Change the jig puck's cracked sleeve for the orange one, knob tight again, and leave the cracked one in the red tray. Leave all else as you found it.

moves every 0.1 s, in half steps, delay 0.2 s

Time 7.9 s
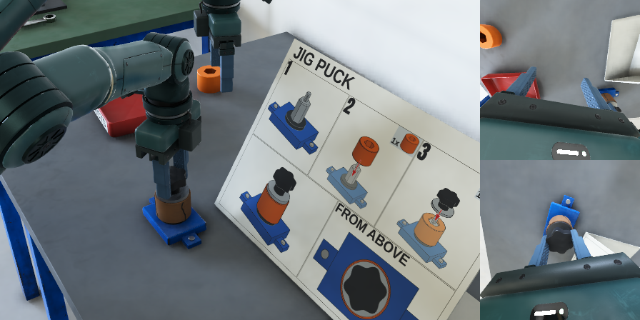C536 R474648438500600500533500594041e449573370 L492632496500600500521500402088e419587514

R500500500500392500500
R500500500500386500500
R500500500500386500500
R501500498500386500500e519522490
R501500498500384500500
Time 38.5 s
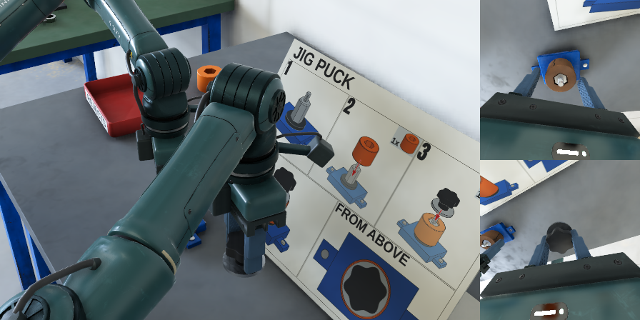C536 R502632386501600500543500410041e465598323 L474655437500600500522500402074e432583498

L500500500500500500478
hold
hold
hold
hold
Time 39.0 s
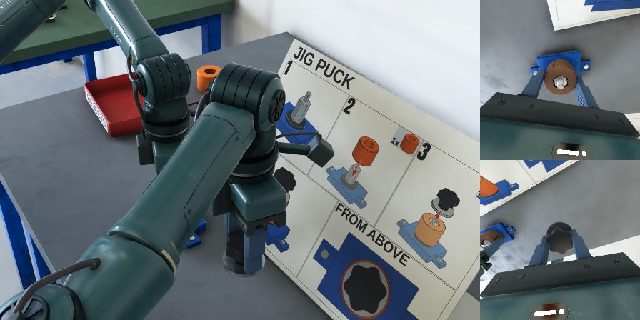C536 R502632386501600500543500410041e465598323 L474656437500600500522500402055e432583498

L500500500500500500492
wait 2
L500476500
L500450500
L500430500
L499428504e480472497
L491436524
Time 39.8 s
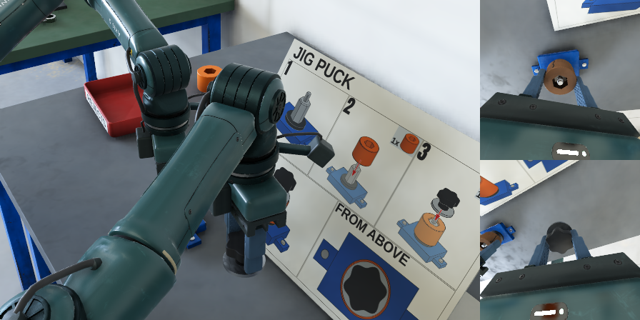C536 R502632386501600500543500410041e465598323 L474649437501600500522499402055e430581498

L484448550
L473474580
L466496600e437520573
L462506610e430528575
L463508608e428536570
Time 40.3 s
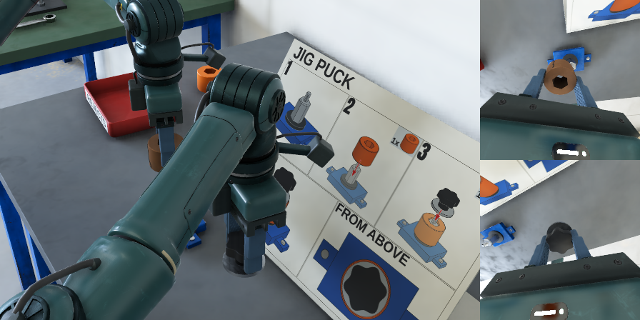C536 R502632385501600500543500410041e465598323 L470637450501600499522499402055e418580509

L465508608e427544565
L464508610e428550559
L462508610e426554552
L462508610e429558544
L464508610e431562539
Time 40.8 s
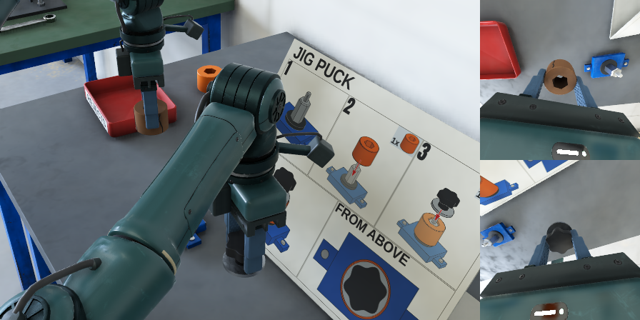C536 R502632386501600500543500410041e465598323 L460639478501600499521499402055e398592526

L464506610e436562530
L464508610e441562523
L464508610e447562517
L464510610e451560512
L465518602
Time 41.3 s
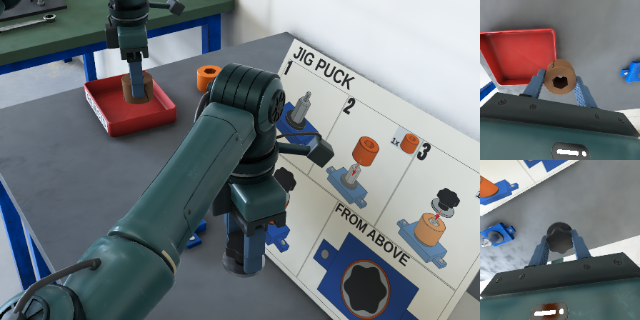C536 R502632386501600500543500410041e465598323 L451641507501600499521499402055e381609534

L476534572
L489544536
L498532512
L499512504502500501500
hold
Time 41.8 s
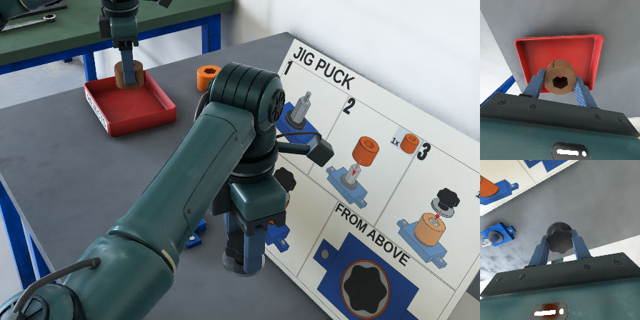C536 R502632386501600500543500410041e465598323 L444649525501600499522499402055e374620535

hold
L499518496
L496536492
L495546492
L496542492
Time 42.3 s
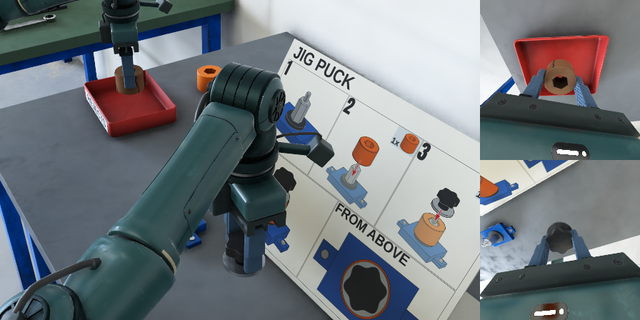C536 R502632386501600500543500410041e465598323 L444653524500600500521500402055e373621535

L497534497
L498524499
L498512499
hold
hold
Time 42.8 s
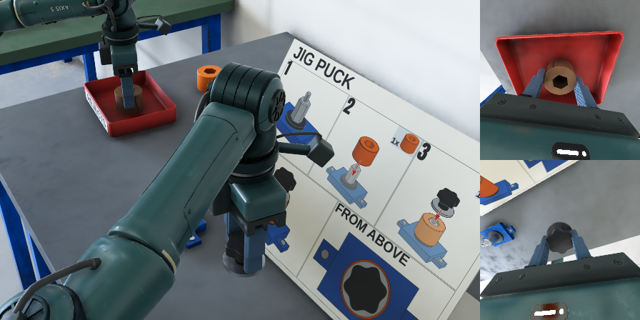C536 R501632386501600500543500410041e465598323 L443660524501600500522500402055e371624535

L500502500501498503519
L500494500
L500470500500498500500
L504444501501498498511
L522430515500488500500
L544432527500478500503
